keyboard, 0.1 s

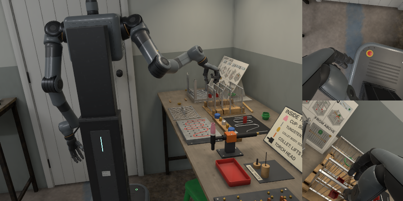R 353 415 1513, -1 100 1, 99 1 11, 30, tips 17 24 123, 26 70 125, 6 70 125, -13 41 66. L -509 829 1415, 64 65 -40, 47 -75 -47, 96, tips 17 13 122, 29 -106 123, 6 -107 125, -18 -107 121. Base. Camera 1440, -2 32 95, 100 7 0

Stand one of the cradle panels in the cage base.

R> f5 x2 thumb 0 2 -1 index 0 -3 0 middle 0 -3 0
